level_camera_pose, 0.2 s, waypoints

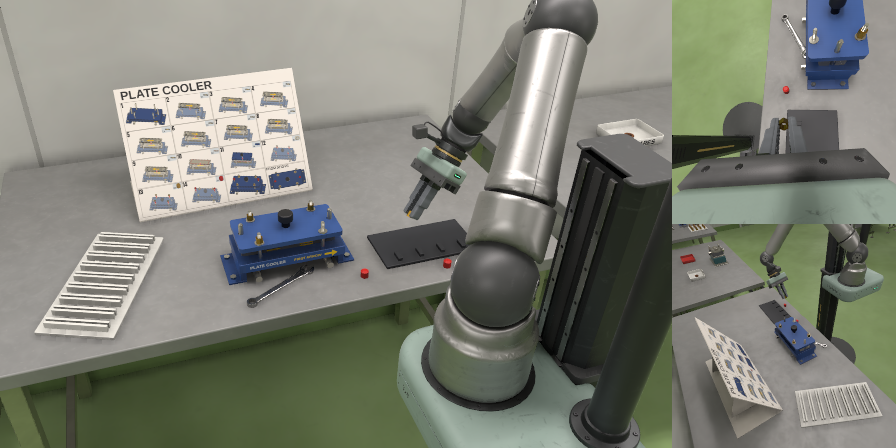R 168 726 1092, -48 81 -32, -43 10 90, 12. Camera 856, 1 57 82, 100 -2 0
R542681523452581468457510590012

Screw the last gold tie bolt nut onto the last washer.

R531679522455584470428486568000
